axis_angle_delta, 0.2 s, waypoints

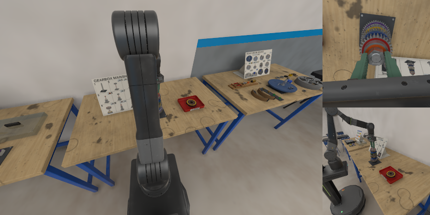R 542 -61 226, 0 0 -100, -36 93 0, 31. Camera -88 -11 688, 70 -10 -70, -14 -99 0

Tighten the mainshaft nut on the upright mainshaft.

position: 0.0 -0.1 -0.1; rotation: -0.35 -0.22 -0.91 1.6; gripper: 6.0
